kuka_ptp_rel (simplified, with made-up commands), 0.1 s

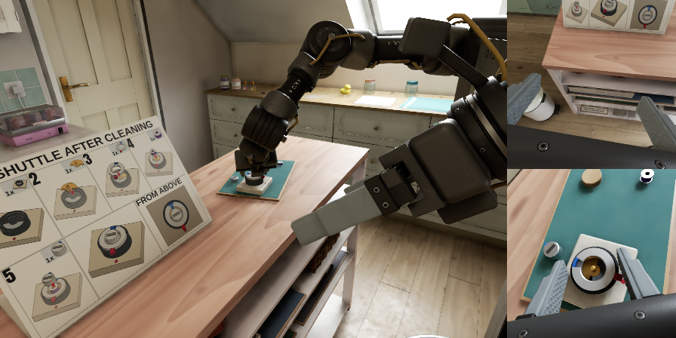R joints 98 -11 -144 64 -82 8 56, 624 -226 911, 18 -68 -71, -97 -25 0, 57. L joints 4 122 0 144 -27 -13 -63, 452 358 1155, 73 -25 -64, -46 -86 -20, 110. Torso joints 734. Base. Camera 488 621 1318, 14 -90 -42, -99 -13 -5

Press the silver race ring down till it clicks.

R: PTP_REL {A1 0.59, A2 0.22, A3 0.26, A4 0.49, A5 -0.21, A6 0.10, A7 -0.09}
